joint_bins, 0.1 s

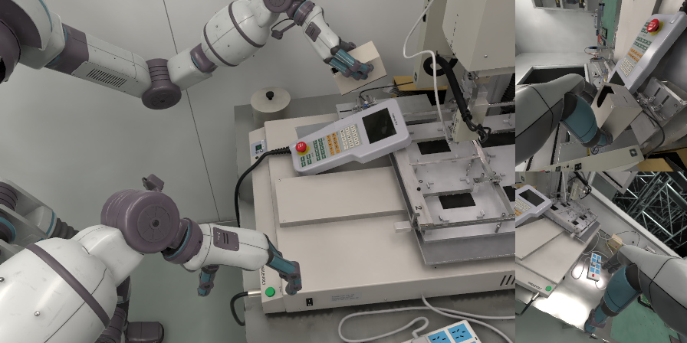R joints 85 88 -65 136 -120 67 -126, 539 -366 1092, 1 -1 -100, 100 0 1, 119, tips 21 -14 152, 30 130 154, 6 130 155. L joints 50 23 -2 98 62 -70 -96, 852 251 1056, 83 -3 -56, -1 100 -6, 66, tips 22 -14 153, 34 -100 155, 9 -100 154. Torso joints 504. Camera 603 -809 1835, -3 68 -73, 99 -6 -10

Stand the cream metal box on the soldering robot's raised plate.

128 128 128 128 128 128 128 255 128 128 128 128 128 128 128 128 128 133 127 124 120 128 130 123 109 128 128 128 128 128 128 128 128 128 128
